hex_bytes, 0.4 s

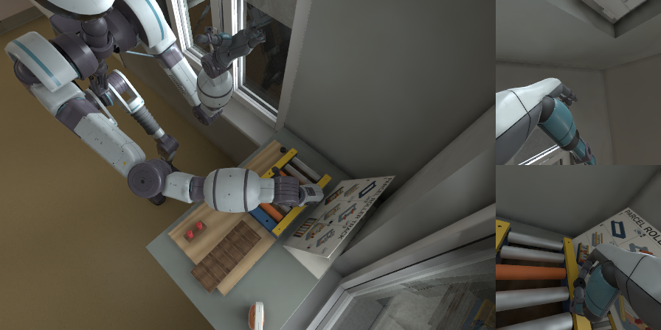R 244 1060 428, 0 100 0, 97 0 25, 9, tips 24 37 133, 27 78 135, 9 55 79. L -42 488 659, -27 -73 -63, -95 30 5, 119, tips 21 14 152, 30 -130 154, 6 -130 154. Base. Camera 1937, 2 87 49, 100 -2 0

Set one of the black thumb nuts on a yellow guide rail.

802803881800800800FFF800800800800800800800800800800800800800800800000800800800800800800800800800800800800
